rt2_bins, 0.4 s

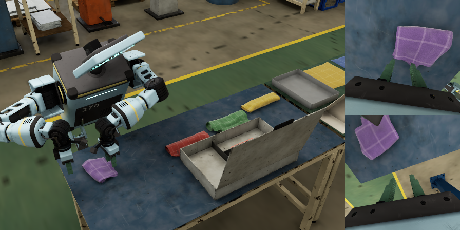R 470 -296 146, 0 0 -100, 99 -15 0, 38. L 459 -101 69, 1 1 -100, -99 -11 -1, 41. Base. Camera 1649 -501 1272, -67 42 -61, 54 84 -1

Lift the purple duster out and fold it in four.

0 141 128 128 128 128 130 167 130 127 119 128 128 136 161 128 128 128
